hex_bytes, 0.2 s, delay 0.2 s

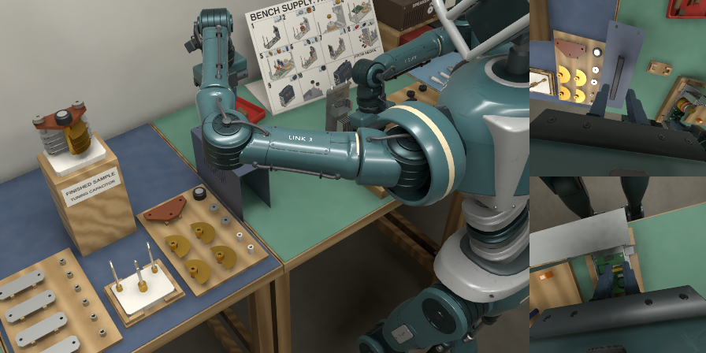R 240 928 1107, 15 97 -21, -82 0 -57, 18. L -124 759 1079, 0 100 0, 82 0 57, 30. Base. Camera 1001, -3 67 74, 100 4 0

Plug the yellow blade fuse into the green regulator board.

8018077FC800800800FF3800800800800800800B96800800800
